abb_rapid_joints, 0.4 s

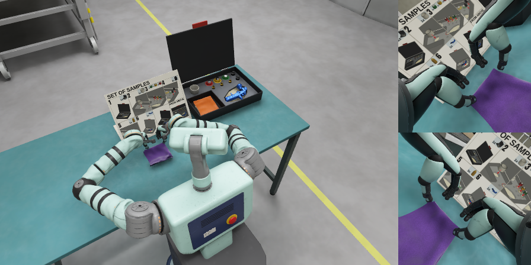R joints 65 36 -41 109 73 -103 93, 546 -39 67, -2 19 -98, 99 16 1, 28, tips 12 19 105, 18 60 106, 3 60 106. L joints 77 48 -57 107 77 -81 84, 552 40 67, -5 -19 -98, -95 31 -1, 28, tips 13 -19 104, 18 -60 105, 3 -60 105. Torso joints 185. Base. Camera -364 270 1180, 57 -34 -75, -51 -86 0
T_ROB_R: MoveAbsJ [64.7,36.2,-40.9,109.0,72.7,-103.3,92.7], vmax, fine, tool0;
T_ROB_R: g_MoveTo 28.3;
T_ROB_R: Set_thumb [12.4,18.9,104.7];
T_ROB_R: Set_index [18.0,59.9,105.6];
T_ROB_R: Set_middle [3.3,59.7,105.6];
T_ROB_L: MoveAbsJ [76.6,47.6,-57.4,106.6,76.9,-80.5,83.8], vmax, fine, tool0;
T_ROB_L: g_MoveTo 28.1;
T_ROB_L: Set_thumb [12.9,-19.0,104.3];
T_ROB_L: Set_index [18.1,-59.7,105.1];
T_ROB_L: Set_middle [3.0,-59.8,105.2];
Set_torso [185.3];
Set_base [0.0,0.0,0.0];

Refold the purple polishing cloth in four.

T_ROB_R: MoveAbsJ [62.2,34.5,-42.1,105.6,67.0,-98.1,88.7], vmax, fine, tool0;
T_ROB_R: g_MoveTo 29.0;
T_ROB_R: Set_thumb [12.6,18.6,104.7];
T_ROB_R: Set_index [18.0,60.0,105.6];
T_ROB_R: Set_middle [3.3,59.3,105.6];
T_ROB_L: MoveAbsJ [73.8,45.8,-58.0,103.1,72.9,-76.4,79.3], vmax, fine, tool0;
T_ROB_L: g_MoveTo 28.3;
T_ROB_L: Set_thumb [12.6,-19.2,104.3];
T_ROB_L: Set_index [18.1,-59.8,105.1];
T_ROB_L: Set_middle [3.1,-59.9,105.1];
Set_base [0.0,0.2,0.0];
